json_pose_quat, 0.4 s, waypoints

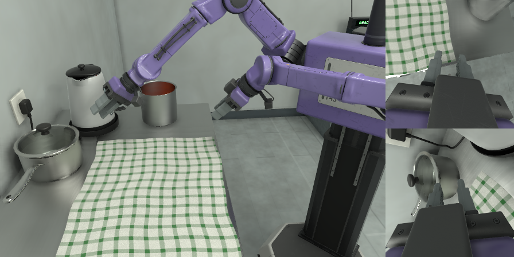R 603 -612 1040, 64 -46 -61, -73 -11 -68, 30. L 360 -320 1036, 21 -64 -74, -91 -41 10, 30. Camera 1044 199 1478, -63 -58 -51, -67 74 -2
{"right": {"position": [0.603, -0.612, 1.040], "rotation": [0.088, -0.609, 0.660, -0.431], "gripper": 0.030}, "left": {"position": [0.360, -0.320, 1.036], "rotation": [0.235, 0.792, -0.491, 0.277], "gripper": 0.030}}

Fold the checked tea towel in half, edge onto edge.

{"right": {"position": [0.606, -0.622, 0.990], "rotation": [-0.035, -0.798, 0.479, -0.363]}, "left": {"position": [0.347, -0.344, 0.996], "rotation": [0.244, 0.752, -0.526, 0.313]}}
